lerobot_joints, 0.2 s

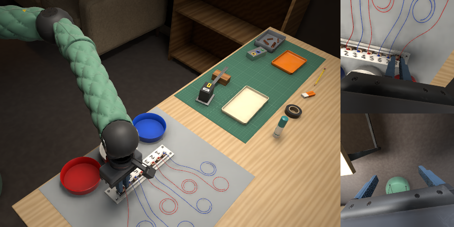R joints 99 39 -87 93 97 -98 54, 831 -180 151, 0 0 -100, 0 -100 0, 110. L joints 99 31 -103 59 100 -86 22, 1015 303 44, 0 0 -100, -8 -100 0, 12. Torso joints 467. Camera 1343 -24 819, -37 60 -71, 80 60 9
{"right_j1.pos": 99.0, "right_j2.pos": 39.4, "right_j3.pos": -87.0, "right_j4.pos": 92.8, "right_j5.pos": 97.2, "right_j6.pos": -98.2, "right_j7.pos": 54.0, "right_grip.pos": 100, "left_j1.pos": 98.6, "left_j2.pos": 31.4, "left_j3.pos": -102.8, "left_j4.pos": 59.1, "left_j5.pos": 100.3, "left_j6.pos": -86.4, "left_j7.pos": 22.0, "left_grip.pos": 11, "t1.pos": 466.9}

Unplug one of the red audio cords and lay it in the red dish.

{"right_j1.pos": 99.0, "right_j2.pos": 39.4, "right_j3.pos": -87.0, "right_j4.pos": 92.7, "right_j5.pos": 97.3, "right_j6.pos": -98.2, "right_j7.pos": 54.0, "right_grip.pos": 100, "left_j1.pos": 98.4, "left_j2.pos": 31.5, "left_j3.pos": -102.7, "left_j4.pos": 59.2, "left_j5.pos": 100.2, "left_j6.pos": -86.2, "left_j7.pos": 22.1, "left_grip.pos": 11, "t1.pos": 466.9}
